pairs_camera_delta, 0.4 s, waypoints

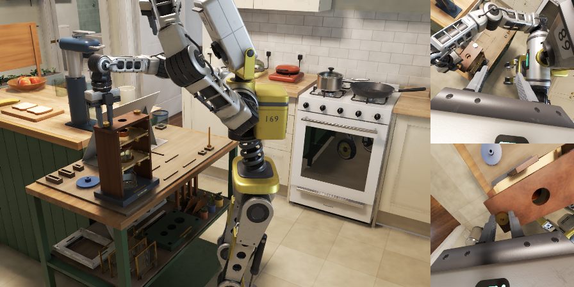R -390 -74 1402, -1 92 38, 73 -25 64, 27. L -152 -349 1218, 6 54 84, 99 6 -12, 60. Base. Camera 804, 1 -92 -38

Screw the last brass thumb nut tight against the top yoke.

R: position x=+0 y=+1 z=+0 rotation rx=-0.1 ry=+7.2 rz=+3.0 grip=-9 | L: position x=-1 y=+1 z=+1 rotation rx=-0.1 ry=+0.1 rz=+0.0 | base forward=+0 left=+0 turn_left=+0.0
